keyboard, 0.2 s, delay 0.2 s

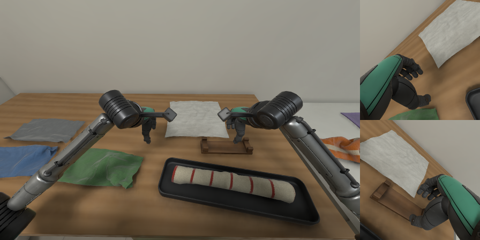R 185 364 353, 1 100 7, -2 -7 100, 50, tips 15 14 124, 21 79 125, 4 79 125, -13 79 122, -27 82 109. L -104 366 355, -1 100 6, -6 6 -100, 49, tips 15 -15 124, 21 -79 125, 4 -79 126, -13 -80 122, -28 -82 110. Base. Head 0 35. Camera 1337, 0 65 76, 100 0 0

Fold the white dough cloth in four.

R> d3 f3 w35 k1 L> d10 f4 w35
